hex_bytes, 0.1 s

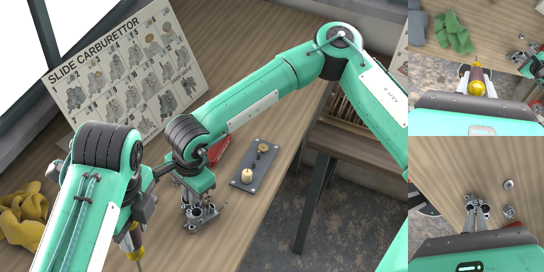R -36 961 639, 0 100 0, -69 0 73, 7. L -119 720 410, 5 100 -2, 41 0 91, 31. Base. Camera 1053, -1 76 65, 100 1 0

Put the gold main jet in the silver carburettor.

800801820800800800FFF800800800800800800FFF800800800
